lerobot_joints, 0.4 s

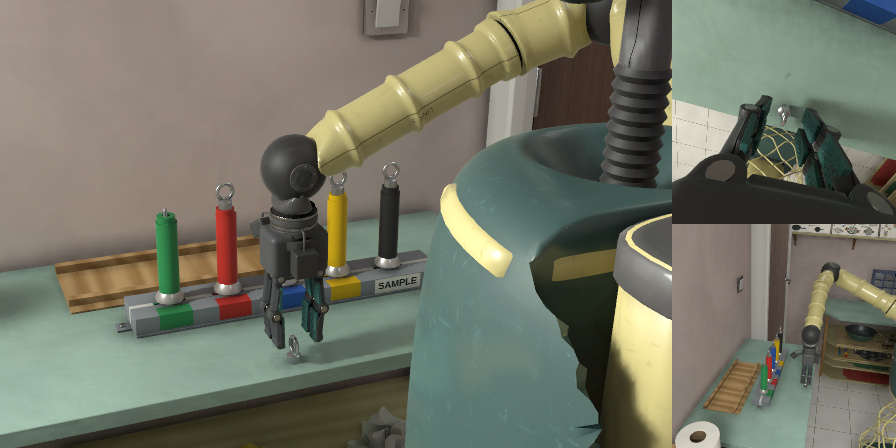R joints 114 19 63 114 104 64 87, 594 78 56, 0 0 -100, 1 -100 0, 42. Torso joints 553. Base. Camera -543 507 709, 85 -37 -38, -39 -92 2
{"j1.pos": 113.7, "j2.pos": 18.6, "j3.pos": 62.9, "j4.pos": 114.5, "j5.pos": 104.1, "j6.pos": 64.4, "j7.pos": 86.5, "grip.pos": 37, "t1.pos": 552.5, "forward.pos": 0.0, "left.pos": 0.0, "turn_left.pos": 0.0}

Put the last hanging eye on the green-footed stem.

{"j1.pos": 112.4, "j2.pos": 18.0, "j3.pos": 61.7, "j4.pos": 114.5, "j5.pos": 102.2, "j6.pos": 63.0, "j7.pos": 87.3, "grip.pos": 37, "t1.pos": 552.7, "forward.pos": 0.0, "left.pos": 0.0, "turn_left.pos": 0.0}
